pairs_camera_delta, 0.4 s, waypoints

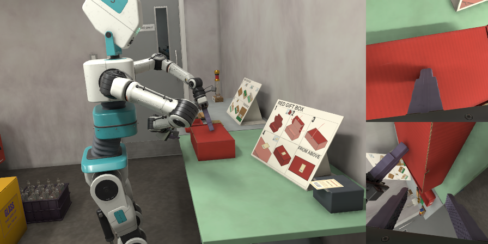R -8 40 1651, 45 12 88, -53 83 16, 75. L 152 35 1710, 33 94 -10, -3 -9 -100, 0. Base. Camera 565, -6 -97 -24

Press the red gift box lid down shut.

R: position x=+53 y=-18 z=-59 rotation rx=-3.1 ry=+2.5 rz=+2.2 grip=-21 | L: position x=+9 y=-45 z=-19 rotation rx=+4.6 ry=-2.1 rz=+3.7 | base forward=+0 left=+0 turn_left=+0.0
